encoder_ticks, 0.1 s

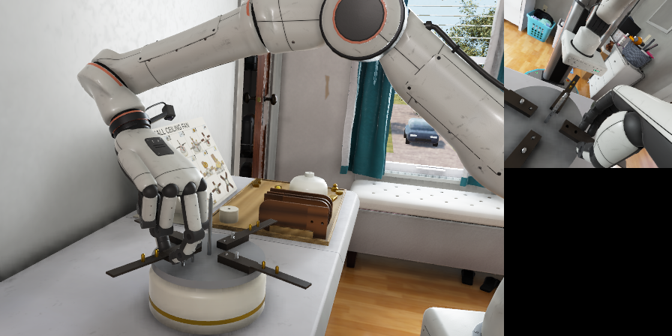R joints 15 43 66 -39 135 147, 584 -119 136, 0 1 -100, -84 54 1, 20, tips 21 45 177, 34 85 178, 9 86 177, -14 61 80, -31 59 72. Torso joints 417. Base. Camera 402 541 432, 9 -97 -23, -99 -10 5
2223,2539,2804,1607,3582,3717,20,21,45,177,34,85,178,9,86,177,-14,61,80,-31,59,72,417,0,0,2048

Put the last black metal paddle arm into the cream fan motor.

2223,2540,2808,1614,3572,3722,5,22,58,173,32,78,176,8,79,175,-14,61,80,-30,59,72,417,0,0,2048
